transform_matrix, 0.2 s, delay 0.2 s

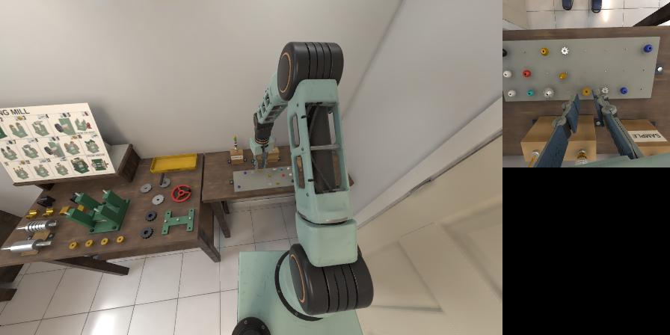R 541 78 56, 0 0 -100, -34 94 0, 27. Base. Camera -5 134 734, 62 -1 -79, -2 -100 0
matrix: -0.940 -0.342 0.004 0.541 -0.342 0.940 0.001 0.078 -0.004 -0.001 -1.000 0.056; gripper: 0.027
base: 0.000 0.000 0.000

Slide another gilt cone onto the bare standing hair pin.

matrix: -0.939 -0.343 0.006 0.541 -0.343 0.940 0.001 0.078 -0.006 -0.001 -1.000 0.049; gripper: 0.023
